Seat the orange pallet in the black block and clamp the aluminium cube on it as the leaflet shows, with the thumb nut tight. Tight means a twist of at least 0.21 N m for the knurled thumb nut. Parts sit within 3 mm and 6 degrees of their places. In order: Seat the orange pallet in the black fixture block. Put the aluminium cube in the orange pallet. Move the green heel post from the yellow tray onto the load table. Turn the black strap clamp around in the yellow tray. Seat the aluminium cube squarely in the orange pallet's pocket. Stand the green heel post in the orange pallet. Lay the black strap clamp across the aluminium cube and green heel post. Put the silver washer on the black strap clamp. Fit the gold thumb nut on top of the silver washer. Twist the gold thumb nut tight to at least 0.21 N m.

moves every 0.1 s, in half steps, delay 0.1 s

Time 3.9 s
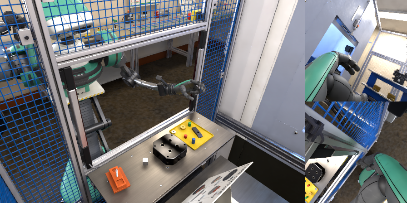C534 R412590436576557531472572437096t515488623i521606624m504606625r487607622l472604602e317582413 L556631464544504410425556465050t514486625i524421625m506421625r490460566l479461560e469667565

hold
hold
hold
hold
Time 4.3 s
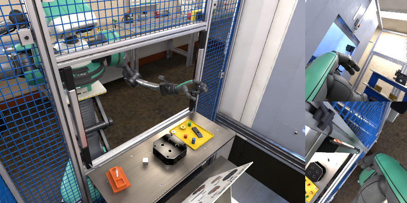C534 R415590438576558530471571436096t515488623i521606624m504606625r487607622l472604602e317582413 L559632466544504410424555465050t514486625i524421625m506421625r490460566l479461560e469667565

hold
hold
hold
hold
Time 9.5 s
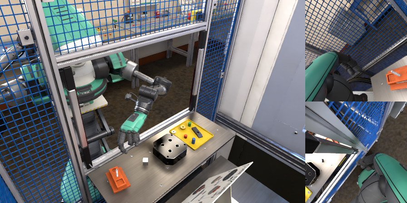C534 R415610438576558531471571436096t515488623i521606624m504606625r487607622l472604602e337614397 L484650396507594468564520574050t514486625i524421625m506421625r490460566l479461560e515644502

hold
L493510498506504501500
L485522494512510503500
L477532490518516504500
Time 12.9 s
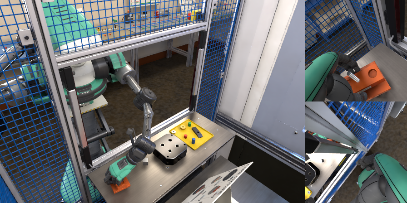C534 R415610438576558531471571436096t515488623i521606624m504606625r487607622l472604602e337614397 L470693391490599514586501551043t515482625i524424625m506423625r490460566l479461560e494649477

Lt500495499i500505500m500504500
Lt500496500m500504500
Lt500501500i500499500m500504500
Lm500501501
Lt501488498i499507499m500504499r500500499l500500499
Lt502475494i499514497m500510497r500500497l500500497
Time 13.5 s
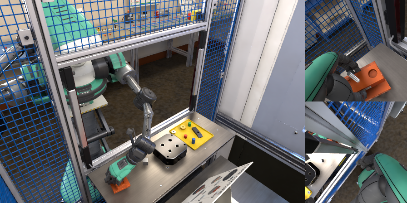C534 R415610438576558531471571436096t515488623i521606624m504606625r487607622l472604602e337614397 L470693391490599514586501551039t515481624i524426625m506427625r490460566l479461560e494649477

Lt503466489i498518496m500516495l501500497
Lm499515495r500500497
Lt503467489i498518495m499516495r500500497l501499497
hold
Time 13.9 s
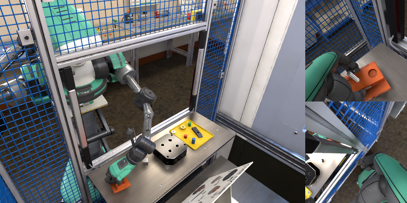C534 R415610438576558531471571436096t515488623i521606624m504606625r487607622l472604602e337614397 L470693391490599514586501551034t515477624i523428625m506428625r490460563l479461557e494649477

L500498500r500500497l500500498
L500494500r500500497l500500498
L501486502
L504474505500496500500
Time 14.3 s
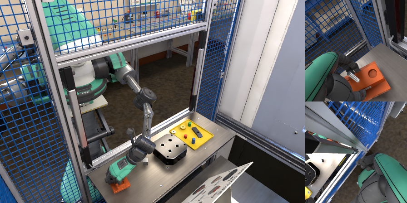C534 R415610438576558531471571436096t515488623i521606624m504606625r487607622l472604602e337614397 L470693391490599514586501551034t515478624i523429625m506429625r490460560l479460554e494649477

L509464508499492498500t503467488r500499498l500499498
L522468518499480498500
L535476528499470498500
L542484533499464498500r499499499l500499499
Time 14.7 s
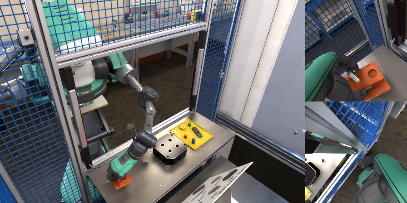C534 R415610438576558531471571436096t515488623i521606624m504606625r487607622l472604602e337614397 L472688393490599513582500557034t515477624i523429625m506428625r490459557l479459552e498649481

L543484535499464498500
L541484536500464497500
L540484535499464496500r500498499
L540484535498464497500
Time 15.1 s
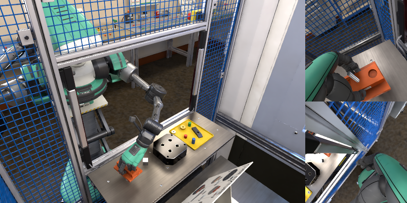C534 R415610438576558531471571436096t515488623i521606624m504606625r487607622l472604602e337614397 L481685400489599509564500577034t515477624i523429625m506428625r490459556l478458551e508652495

L540484535499464498500
L540484535499464498500e527490560
L540484535499464498500e525486557
L540486535500464497500e521488555
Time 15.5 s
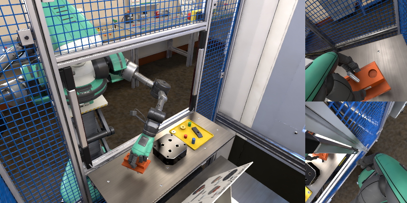C534 R415610438576558531471571436096t515488623i521606624m504606625r487607622l472604602e337614397 L490682407489599505541500591034t515477624i523429625m506428625r490457556l478458551e515651508

L542486533500464497500e517490553
L542484533500464500500e514490553
L542484533498464501500e511488553
L541486536500464500500e510486551
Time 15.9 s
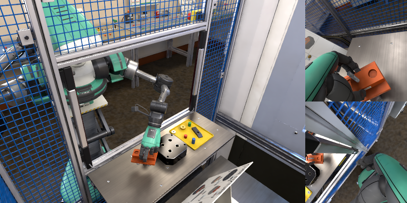C534 R415610438576558531471571436096t515488623i521606624m504606625r487607622l472604602e337614397 L499680414489599501515501599034t515477624i523429625m506428625r490457556l478458551e519649519

L541486536500464500500
L540484535498464501500
L540484532498464501500
L542484533500464503500
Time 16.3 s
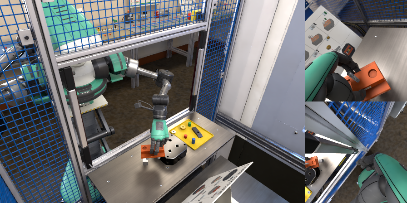C534 R415610438576558531471571436096t515488623i521606624m504606625r487607622l472604602e337614397 L507677422489599497488502599034t515477624i523429625m506428625r490457556l478458551e520646530

L540486535500464503500
L540484535500464503500
L540484535500464503500
L541486536500464503500
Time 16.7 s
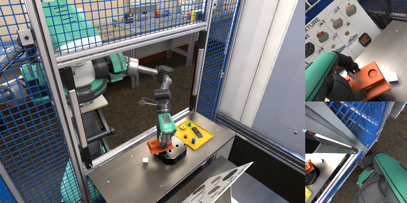C534 R415610438576558531471571436096t515488623i521606624m504606625r487607622l472604602e337614397 L516675429488599493462502592034t515477624i523429625m506428625r490457556l478458551e521643538

L540488535500464503500
L539492530500466503500
L532502528501470502500
L521518519500482500500
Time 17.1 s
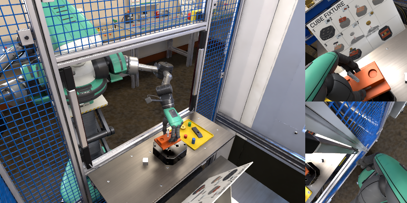C534 R415610438576558531471571436096t515488623i521606624m504606625r487607622l472604602e337614397 L525673436488599489439502579034t515477624i523429625m506428625r490457556l478458551e520640545

L509528508500492500500
L500520503
hold
hold
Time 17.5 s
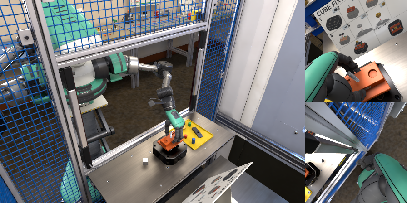C534 R415610438576558531471571436096t515488623i521606624m504606625r487607622l472604602e337614397 L528678438488599488432501573034t515477624i523429625m506428625r490457556l478458551e520641547

hold
L500496500
hold
L500500503497500500500
L499504506497498500500
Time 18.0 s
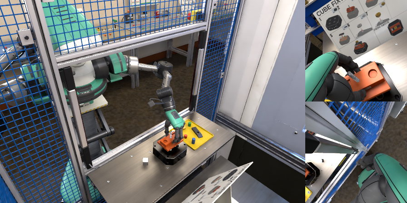C534 R415610438576558531471571436096t515488623i521606624m504606625r487607622l472604602e337614397 L528678438489599488432501573034t515477624i523429625m506428625r490457556l478458551e520641547

L501506507497498500500
L501506507
L499504506498500501500
hold
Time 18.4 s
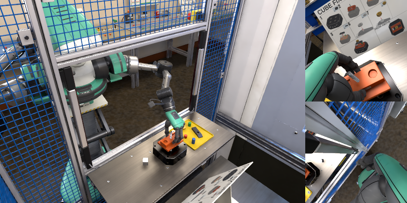C534 R415610438576558531471571436096t515488623i521606624m504606625r487607622l472604602e337614397 L528680439489598486431502573034t515477624i523429625m506428625r490457556l478458551e519640549

L498500501
L500500500
L500504500
L500504500
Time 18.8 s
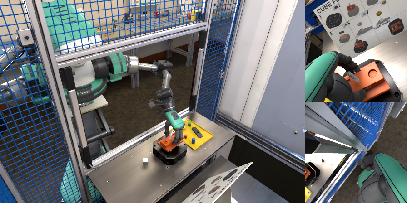C534 R415610438576558531471571436096t515488623i521606624m504606625r487607622l472604602e337614397 L528681439488598486431502573034t515477624i523429625m506428625r490457556l478458551e519640550

L498506501
L498508501
L500508500
L500504500
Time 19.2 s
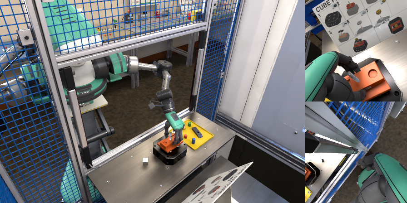C534 R415610438576558531471571436096t515488623i521606624m504606625r487607622l472604602e337614397 L528683439488598486431502573034t515478624i523429625m506428625r490457556l478458551e519641550

L500504500
L500506500
L500506500
L500504500
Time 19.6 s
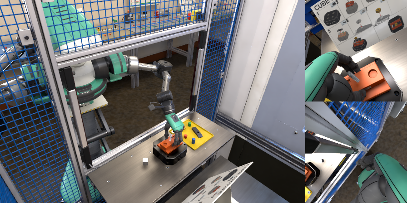C534 R415610438576558531471571436096t515488623i521606624m504606625r487607622l472604602e337614397 L528684439488598486431502573034t515478624i523429625m506429625r490457556l478458551e519641550

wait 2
L500500500t502483496i499509498m500508497
Lt500501500i500501500m500501500
Li500499500m500499500
Lt500501500i500498500m500498500
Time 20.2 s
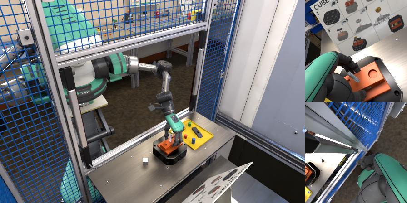C534 R415610438576558531471571436096t515488623i521606624m504606625r487607622l472604602e337614397 L528685439488598486431503573036t515479624i523429625m506428625r490457556l478458551e519642550

L498500501t500501500i500498500m500498500
L498496501t500502500i500497500m500497500
L498476501t500506500i500494500m500493500r500502504l500501503
L497454500499502498500t500505500i500495500m500494500
L485444491498508494500t500502500i500498500m500498500r500502507l501502506e505484493
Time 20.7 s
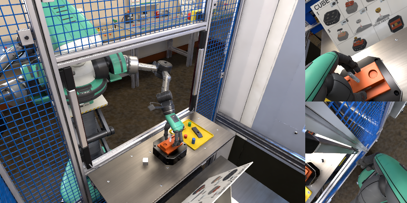C534 R415610438576558531471571436096t515488623i521606624m504606625r487607622l472604602e337614397 L528683439488598486431502573044t515483624i523424626m506424625r490458556l478459551e519641550

L471450482497518490500l501501503
L459482474497526487500r500501504l500500502
L451516470496530485500r500500502l500500502
L450534469496532485500r500500502
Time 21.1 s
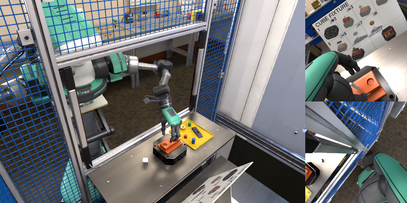C534 R415610438576558531471571436096t515488623i521606624m504606625r487607622l472604602e336614397 L523675436493599485441508580048t515485624i523422625m506421625r490460563l478460556e520640548

L448536467497534490500r500500502
L448536467499536498500l500500502
L450538469502536506500
L458534470506532513500
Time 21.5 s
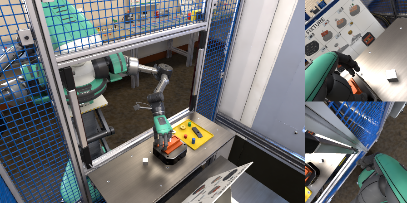C534 R415610438576558531471571436096t515488623i521606624m504606625r487607622l472604602e336614397 L512682429496599485463513592048t515485624i523422626m506422625r490460566l478461558e520645543

L462530471506530518500
L466526473506528518500
L469526476506526518500
L474520483506520513500
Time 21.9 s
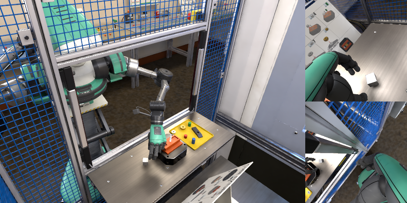C534 R415610438576558531471571436096t515488623i521606624m504606625r487607622l472604602e336614397 L503689423483598492484505599048t515485624i523422626m506422625r490460566l478460559e519649535

L482512487502512509500
L491504495501506504500
hold
hold
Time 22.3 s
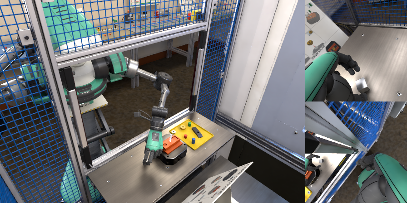C534 R415610438576558531471571436096t515488623i521606624m504606625r487607622l472604602e336614397 L498692420475597497495502600048t515485624i523422626m506422625r490460566l478460559e518652530

hold
L503514498501500502500
L503528498e499504496
L502532499e500504497
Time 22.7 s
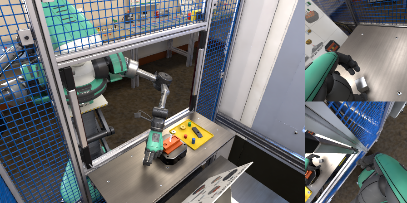C534 R415610438576558531471571436096t515488623i521606624m504606625r487607622l472604602e336614397 L499694420474597498495501600048t515485624i523422626m506422625r490460566l478460559e518652530

L502524499
L500514500
hold
hold
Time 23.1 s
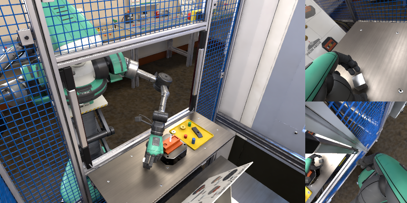C534 R415610438576558531471571436096t515488623i521606624m504606625r487607622l472604602e337614397 L499699420474597498495501600048t515485624i523422626m506422625r490460566l478460559e518653529

hold
Lt500497500i500503500m500503500
Lt500495500i500505500m500505500
Lt500495500i500505500m500505500
Lt500495500i500505500m500505500
Lt500496500i500505500m500505500
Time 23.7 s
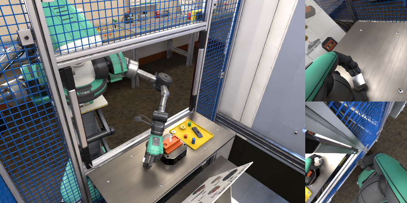C534 R415610438576558531471571436096t515488623i521606624m504606625r487607622l472604602e337614397 L499699420474597498495501600040t515481624i523426626m506426625r490460566l478460559e518653529

Lt500496500i500505500m500505500
Lt500496500i500505500m500505500
Lt500496500i500505500m500505500
Lt500495500i500506500m500505500
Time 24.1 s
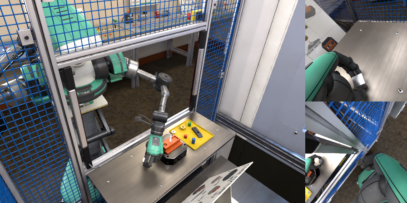C534 R415610438576558531471571436096t515488623i521606624m504606625r487607622l472604602e337614397 L499699420474597498495501600029t515476625i523432626m506432625r490460566l478460559e518653529

Lt500495500i500506500m500505500
Lt500499500i500501500m500502500
Lt500493498i500503499m500502499
Lt501486496i499506498m500505498r500500497l501500498
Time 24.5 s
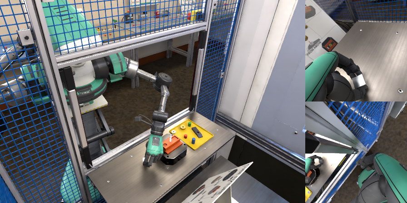C534 R415610438576558531471571436096t515488623i521606624m504606625r487607622l472604602e337614397 L499699420474597498495501600023t515474625i524437626m506436626r490460566l478460559e518653529

Lt502481494i499509497m500507496
Lt502483495m500508497r500500497l501499497
Lt502483495i499510497m499509497r500500497
Lr500500497l500500498
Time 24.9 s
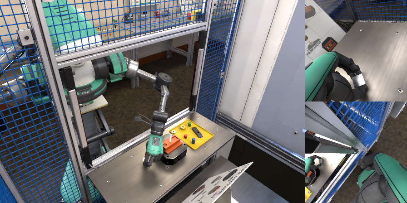C534 R415610438576558531471571436096t515488623i521606624m504606625r487607622l472604602e337614397 L499699420474597498495501600020t515472624i524437626m507436625r490460563l479460557e518653529

Li498510497r500500497l500500498
hold
L500496500r500499497l500499498
L500476500
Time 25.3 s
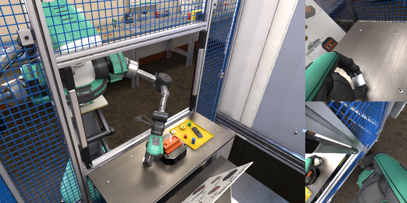C534 R415610438576558531471571436096t515488623i521606624m504606625r487607622l472604602e337614397 L499699420474597498495501600020t515472624i524437626m506437625r490460560l479460555e518653529

L500450500
L504424505500498500500r500499498l500499498
L508412517500494500500
L519414536502484499500
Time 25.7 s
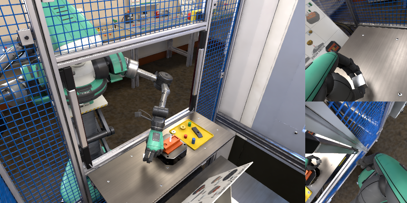C534 R415610438576558531471571436096t515488623i521606624m504606625r487607622l472604602e337614397 L499690420474597497495501600020t515472624i524437626m506437625r490459557l478459553e519650530

L529430556502474499500r499499499l500500499
L536448568502468499500
L540462570502466499500
L547470562502466499500
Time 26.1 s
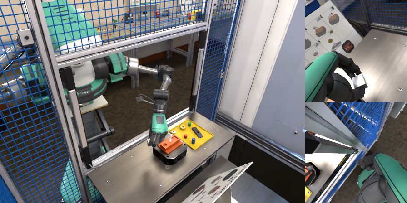C534 R415610438576558531471571436096t515488623i521606624m504606625r487607622l472604602e337614397 L505674431476597493478501597020t515472624i524437626m506437625r490458556l478458551e521642541

L557470552502466499500
L567470536500464500500
L575472524501464502500
L581478518500466503500
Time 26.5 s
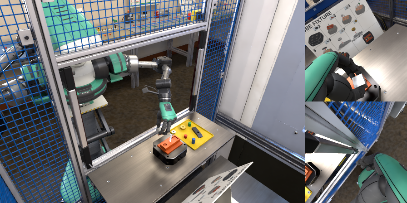C534 R415610438576558531471571436096t515488623i521606624m504606625r487607622l472604602e337614397 L517668442479597487453502588020t515472624i524437626m506437625r490458556l478458551e519635554

L578494515498466501500
L559528510500474500500
L534560504500486500500
L514562502500494500500
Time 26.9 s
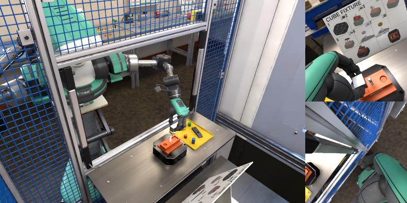C534 R415610438576558531471571436096t515488623i521606624m504606625r487607622l472604602e337614397 L532667444481597482434501575020t515472624i524437626m506437625r490458556l478458551e518633556

L504546502e498500504
L500522500
hold
hold
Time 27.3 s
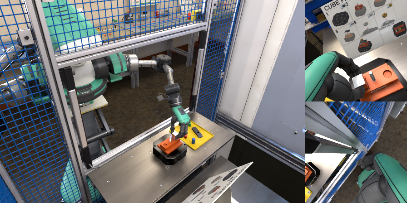C534 R415610438576558531471571436096t515488623i521606624m504606625r487607622l472604602e337614397 L534677445482597482432501573020t515472624i524437626m506437625r490458556l478458551e518634557

hold
hold
L498502501502498499500
L500508503503498498500
L500508500
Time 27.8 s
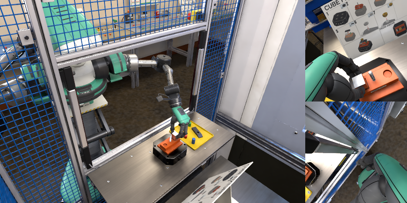C534 R415610438576558531471571436096t515488623i521606624m504606625r487607622l472604602e337614397 L534678445482597482431501573020t515472624i524437626m506437625r490458556l478458551e518634556

L500504500
L500504500
L498504501
L500506500
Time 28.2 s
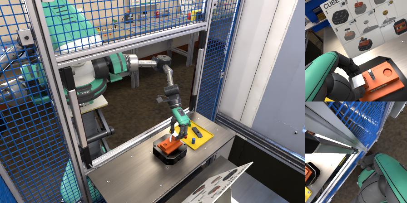C534 R415610438576558531471571436096t515488623i521606624m504606625r487607622l472604602e337614397 L534680445483597483431501573020t515472624i524437626m506437625r490458556l478458551e518635556

L500506500
L500506500
L498506501
Lt500483495m500508496r500499500
